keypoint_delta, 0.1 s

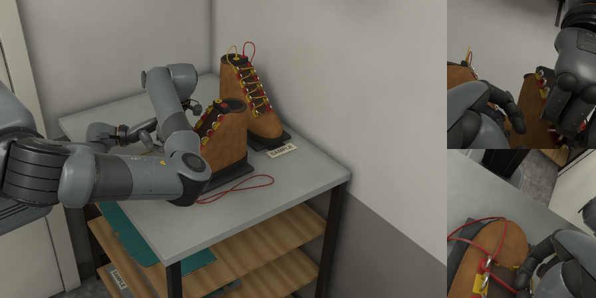R -104 838 1183, 42 87 27, -85 48 -23, 0, tips 16 37 107, 24 51 110, 6 44 63, -13 42 57. L -138 855 1226, 83 37 -42, -56 55 -62, 3, tips 17 -33 108, 25 -61 109, 6 -44 75, -13 -40 67. Base. Camera 951, 0 58 81, 100 0 0

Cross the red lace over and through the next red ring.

R500500501499500499499500499t502507497i499493496m500500500r500499500 L512491491500500501496505496t500500500i500500500m500501499r500499499 B500500500
